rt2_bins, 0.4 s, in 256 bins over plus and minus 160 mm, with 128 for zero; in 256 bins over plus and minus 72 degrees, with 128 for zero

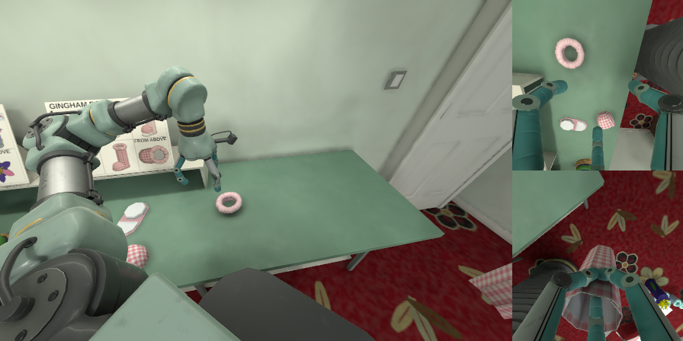R 539 -412 240, 15 -5 -99, -42 -91 -2, 0, tips 0 -6 145, 3 4 145, -9 2 146. L 347 356 291, 0 0 -100, -26 -96 0, 100, tips 0 58 147, 50 -29 147, -50 -29 146. Base. Head 30 40. Camera 99 40 631, 66 38 -64, 50 -87 0

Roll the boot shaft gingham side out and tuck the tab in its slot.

0 128 128 128 128 128 128 216 128 128 128 128 128 128 128 128 128 128 128 128 128 128 128 76 128 128 128 128 128 128 128 128 128 125 148 136 128 128
